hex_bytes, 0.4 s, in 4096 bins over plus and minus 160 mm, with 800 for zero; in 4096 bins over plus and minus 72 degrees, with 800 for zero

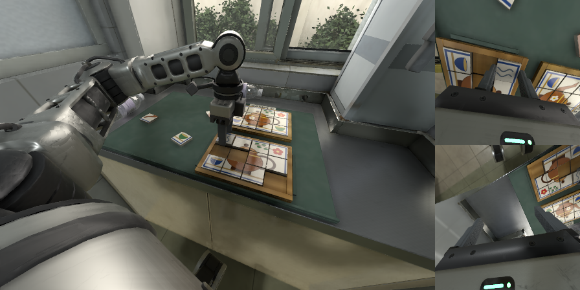R 285 39 157, 0 100 0, -83 0 56, 110. L 23 262 334, 0 100 0, 35 0 94, 46. Base. Head 34 42. Camera 299, 0 67 74, 100 0 0

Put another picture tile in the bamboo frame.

8008008008008008000008008018208008008007D1800800800800800
